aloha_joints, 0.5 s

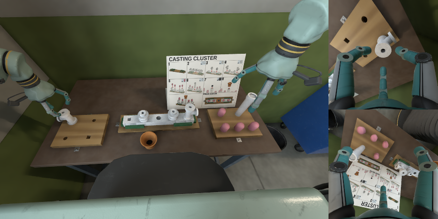R joints -24 134 20 117 -78 76 105, 400 -338 293, 0 0 -100, 0 100 0, 142, tips 0 -82 147, 71 41 147, -71 41 147. L joints 84 67 -86 85 -126 106 65, 487 484 143, 0 0 -100, 17 99 0, 63, tips 0 40 147, 34 -20 147, -34 -20 147. Torso joints 435. Base. Head -3 53. Camera 100 -2 612, 60 -3 -80, -5 -100 0
[1.463, 1.170, -1.508, 1.487, -2.196, 1.852, 1.134, 0.45, 0.000, 0.040, 0.147, 0.034, -0.020, 0.147, -0.034, -0.020, 0.147, -0.425, 2.338, 0.348, 2.041, -1.366, 1.320, 1.838, 1.00, 0.000, -0.082, 0.147, 0.071, 0.041, 0.147, -0.071, 0.041, 0.147, 0.435, 0.000, 0.000, 0.000, -0.046, 0.922]

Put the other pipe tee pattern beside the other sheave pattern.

[1.452, 1.170, -1.507, 1.478, -2.195, 1.837, 1.133, 0.45, 0.000, 0.040, 0.147, 0.035, -0.020, 0.147, -0.034, -0.020, 0.147, -0.425, 2.338, 0.347, 2.041, -1.366, 1.320, 1.838, 1.00, 0.000, -0.082, 0.147, 0.071, 0.041, 0.147, -0.071, 0.041, 0.147, 0.435, 0.000, 0.000, 0.000, -0.045, 0.923]
